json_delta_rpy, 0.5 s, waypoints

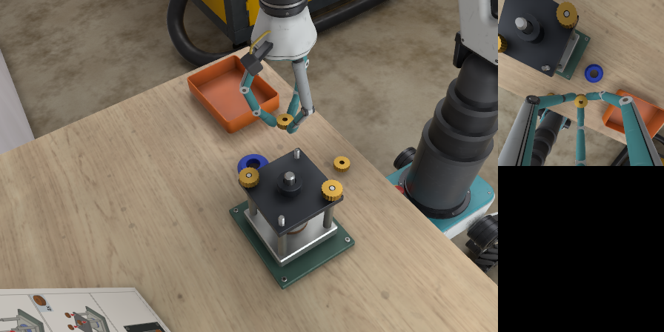R 492 -27 97, 0 1 -100, -3 -100 -1, 22, tips 0 -17 199, 15 9 198, -16 8 199. Camera 750 373 594, -26 -56 -79, -86 51 -8

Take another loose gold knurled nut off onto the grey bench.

{"arm": {"position": {"x": -21.2, "y": -29.6, "z": -81.5}, "rotation": {"roll": -0.2, "pitch": 0.3, "yaw": -37.5}, "grip": 0.04, "thumb": {"thumb_x": 0.0, "thumb_y": 12.3, "thumb_z": -3.9}, "index": {"index_x": -16.0, "index_y": -9.5, "index_z": -6.5}, "middle": {"middle_x": 17.0, "middle_y": -10.5, "middle_z": -6.5}}}
